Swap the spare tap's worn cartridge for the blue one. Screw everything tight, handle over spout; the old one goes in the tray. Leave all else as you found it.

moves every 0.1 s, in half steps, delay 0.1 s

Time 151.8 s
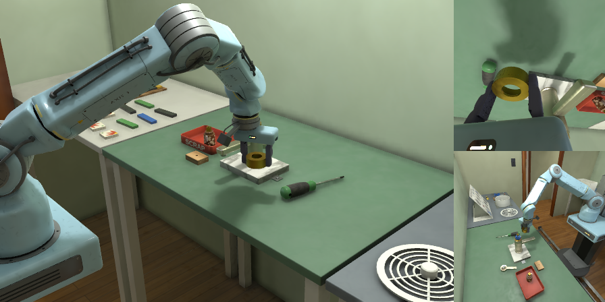C525 R506647555500600500403500526052e477555491

R503434524500414500500e494488498
R504438528500416500500
R508440529500416500500
R506442535500416500500
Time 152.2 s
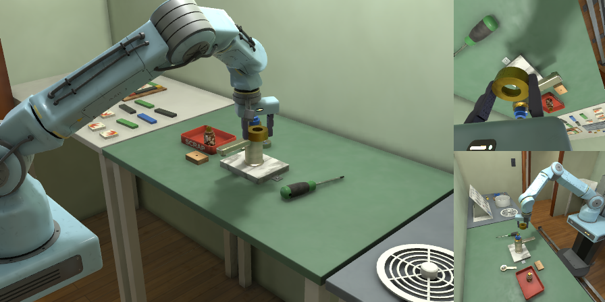C525 R508631561500600500411500455052e476552492

R506446537500418500500
R508454544500416500500e495508530
R510462551500416500500e499520539
R511472555500420500500
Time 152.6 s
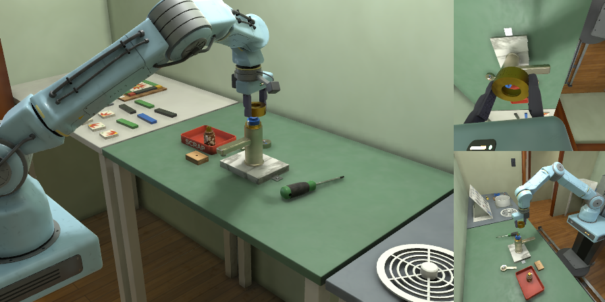C525 R510622570500600499448499415052e474554499

R510492557500428500500
R509514555500440500500
R508524538501462498500
R504522520502482499500
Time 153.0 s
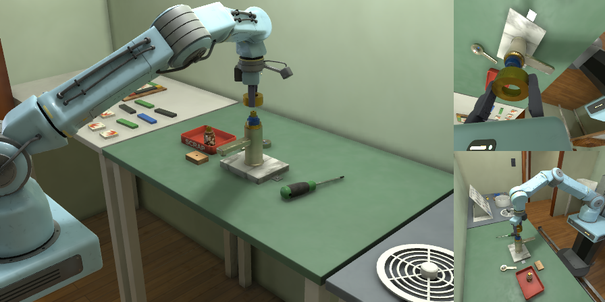C525 R512623581500600499489499401052e473560510

R502512507
hold
hold
hold
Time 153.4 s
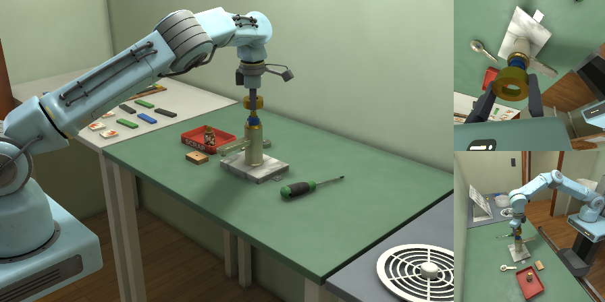C525 R512625582500600500492500400052e474562511

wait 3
R500506500
R500512500
R500522500
R501530498
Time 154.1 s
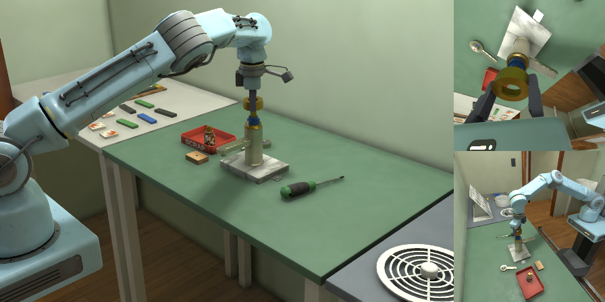C525 R512627582500600500492500400052e474563511

R501534498
R500532500
R498528499
R498522499
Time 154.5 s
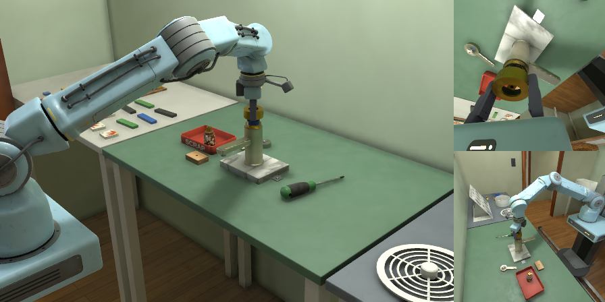C525 R512634582500600500492500400052e476566511

R500516500
R500514500
R500508500
R501504498e505508497
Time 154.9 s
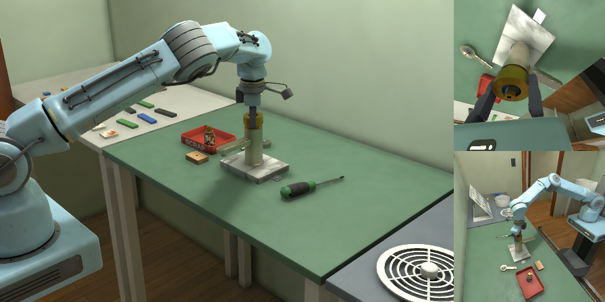C525 R512638582500600500492500400052e476567511

hold
hold
hold
R496502499500518500500
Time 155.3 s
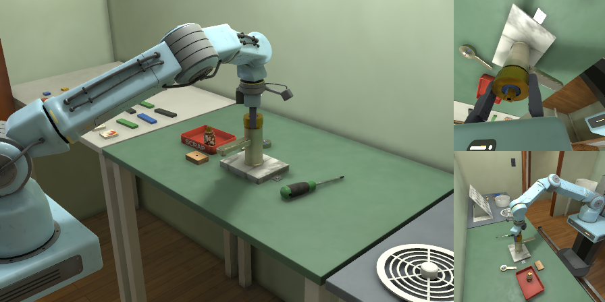C525 R512638582500600500492500400052e477568511

R491502502500540500500
R486502504500568500500e483474516
R481504507500590500500e466456531
R482504511500600500500e451452546
